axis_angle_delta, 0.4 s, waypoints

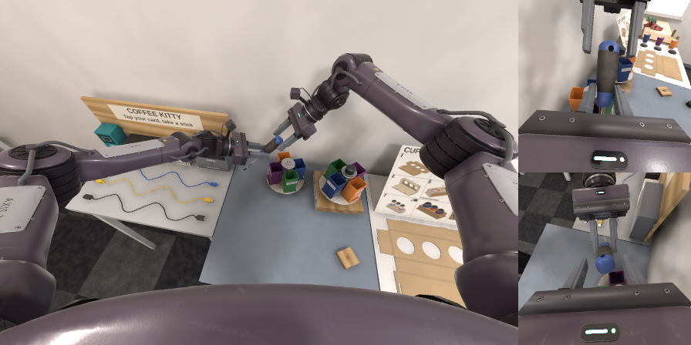R 600 -74 320, -9 65 -75, 99 14 0, 58. L 594 -26 267, 14 -93 -34, -99 -15 1, 28. Base. Camera 131 -1 792, 58 -1 -82, -1 -100 0

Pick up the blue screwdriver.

right position: -0.3 2.1 -2.4; rotation: 0.50 -0.86 -0.05 0.3; gripper: 4.4
left position: 0.0 0.1 -0.1; gripper: 1.4
base: 0.0 0.0 0.0
